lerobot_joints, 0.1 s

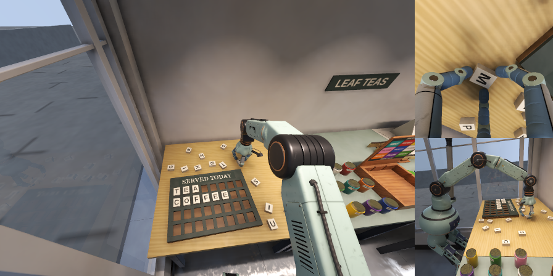R joints -8 47 64 -2 58 -109, 608 84 24, 0 0 -100, -46 89 0, 43, tips 0 -29 146, 26 15 146, -25 15 146. Torso joints 173. Base. Camera 63 220 671, 74 9 -66, 12 -99 0
{"j1.pos": -7.5, "j2.pos": 46.9, "j3.pos": 64.3, "j4.pos": -1.5, "j5.pos": 57.8, "j6.pos": -108.8, "grip.pos": 30, "thumb_x.pos": 0.0, "thumb_y.pos": -29.1, "thumb_z.pos": 146.3, "index_x.pos": 25.5, "index_y.pos": 14.8, "index_z.pos": 146.0, "middle_x.pos": -25.5, "middle_y.pos": 14.7, "middle_z.pos": 146.3, "t1.pos": 173.4, "forward.pos": 0.0, "left.pos": 0.0, "turn_left.pos": 0.0}

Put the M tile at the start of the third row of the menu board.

{"j1.pos": -7.6, "j2.pos": 47.0, "j3.pos": 64.4, "j4.pos": -1.6, "j5.pos": 57.4, "j6.pos": -108.8, "grip.pos": 30, "thumb_x.pos": 0.0, "thumb_y.pos": -29.2, "thumb_z.pos": 146.3, "index_x.pos": 25.6, "index_y.pos": 15.0, "index_z.pos": 145.9, "middle_x.pos": -25.5, "middle_y.pos": 14.8, "middle_z.pos": 146.2, "t1.pos": 173.4, "forward.pos": -0.2, "left.pos": 0.0, "turn_left.pos": 0.0}
